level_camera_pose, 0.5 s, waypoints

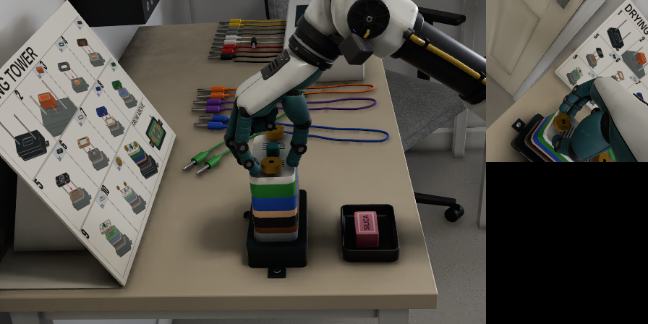R 2 440 771, 0 100 1, -99 0 -11, 33, tips 15 23 124, 24 71 125, 7 71 125, -10 40 65, -22 40 59. Base. Camera 1441, -4 50 87, 100 8 0
R501610443500600501401500489033t500500500i500500500m500500500r500500500l500500500 B500500500

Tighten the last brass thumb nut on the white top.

R500610443500600500467500406024t500504500i500496500m500495500r500500501l501499501
